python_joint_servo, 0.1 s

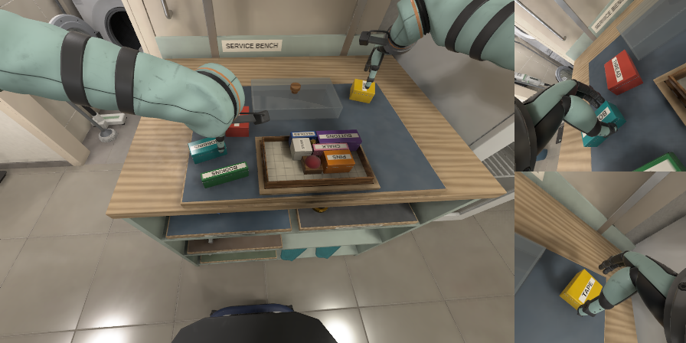R joints 112 62 -98 60 -115 65 -147, 752 -352 86, 0 0 -100, 93 -36 0, 73, tips 12 -4 104, 18 82 105, 4 82 106. L joints 124 47 -99 111 99 -97 144, 553 64 58, 0 0 -100, -94 -35 0, 43, tips 13 -12 105, 18 -68 106, 3 -67 105. Torso joints 117. Base. Head -3 39. Camera 236 -6 403, 55 -4 -84, -5 -100 2
right.servo_j([1.951, 1.087, -1.714, 1.051, -2.005, 1.136, -2.571])
right.gripper.move(0.073)
right.move_thumb(0.012, -0.004, 0.104)
right.move_index(0.018, 0.082, 0.105)
right.move_middle(0.004, 0.082, 0.106)
left.servo_j([2.167, 0.818, -1.734, 1.942, 1.721, -1.696, 2.520])
left.gripper.move(0.043)
left.move_thumb(0.013, -0.012, 0.105)
left.move_index(0.018, -0.068, 0.106)
left.move_middle(0.003, -0.067, 0.105)
torso.move(0.117)
base.move(0.000, 0.000, 0.000)
head.move(-0.057, 0.677)

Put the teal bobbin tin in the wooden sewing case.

right.move_thumb(0.013, -0.004, 0.104)
left.servo_j([2.161, 0.817, -1.737, 1.946, 1.710, -1.693, 2.527])
left.gripper.move(0.034)
left.move_thumb(0.013, -0.016, 0.105)
left.move_index(0.018, -0.063, 0.106)
left.move_middle(0.003, -0.062, 0.105)
